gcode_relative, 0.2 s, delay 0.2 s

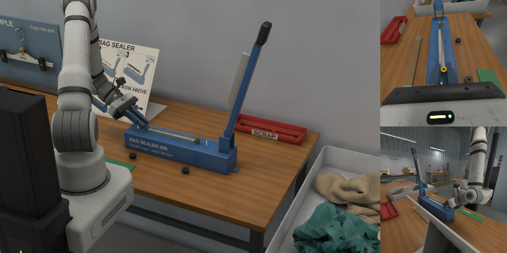R 463 30 901, -3 -85 -53, -100 3 2, 14. Base. Camera -928 -828 1803, 78 38 -49, 43 -90 -1

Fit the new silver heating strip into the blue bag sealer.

G91 G1 X0.2 Y0.4 Z0.4 A0.0 B0.0 C0.0 S7.9
